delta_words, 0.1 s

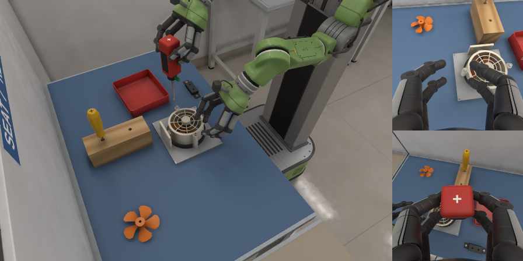R -68 470 628, -51 71 -48, -68 0 73, 35, tips 18 -26 146, 18 25 146, -18 25 146, -18 -26 146. L 31 616 501, -62 75 -23, -35 0 94, 41, tips 18 28 146, 18 -28 147, -18 -28 147, -18 28 147. Base. Camera 747, 0 79 62, 100 -1 0

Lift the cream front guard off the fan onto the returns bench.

R left 38 up 5 away 27 cw 2 close 15t500529487i501458477m501459479r501541480 L left 33 down 3 away 30 ccw 4 close 5t500497500i500503500m500503500r500497500 B500500500
